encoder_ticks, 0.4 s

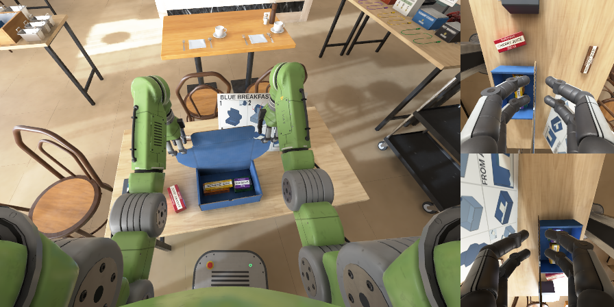R joints -5 7 69 41 115 158 -72, 560 -141 259, -1 7 -100, -99 -17 0, 25, tips 18 -21 146, 18 20 147, -18 20 147, -18 -20 146. L joints 1 -14 88 43 116 157 -58, 505 191 258, 1 -7 -100, 99 17 0, 25, tips 18 20 147, 18 -20 147, -18 -20 146, -18 20 146. Torso joints 774. Base. Head 0 57. Camera 104 0 828, 54 0 -84, 0 -100 0
1995,2126,2833,2510,3361,3849,1227,25,18,-21,146,18,20,147,-18,20,147,-18,-20,146,2065,1890,3044,2539,3373,3836,1389,25,18,20,147,18,-20,147,-18,-20,146,-18,20,146,774,0,0,2048,2048,2696

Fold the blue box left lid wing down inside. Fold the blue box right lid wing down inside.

1995,2107,2807,2520,3441,3755,1305,17,18,-16,146,18,15,147,-18,15,147,-18,-15,146,2064,1873,2998,2577,3430,3768,1447,16,18,14,147,18,-15,147,-18,-16,146,-18,16,146,774,0,0,2048,2047,2695
